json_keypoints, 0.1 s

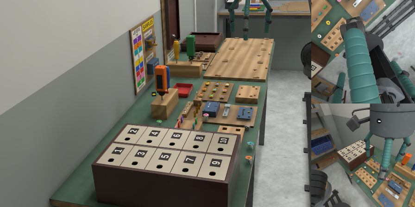R 458 -175 379, 0 0 -100, 0 -100 0, 128. Base. Camera 313 1241 755, 32 -85 -41, -95 -32 -6
{"arm": {"points": [458.3, -174.7, 499.3, 458.5, -100.7, 379.3, 458.4, -248.6, 379.3]}, "base": [0.0, 0.0, 0.000]}

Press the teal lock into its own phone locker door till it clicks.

{"arm": {"points": [458.4, -174.7, 498.9, 458.4, -100.7, 378.9, 458.4, -248.7, 378.9]}, "base": [0.0, 0.8, 0.000]}
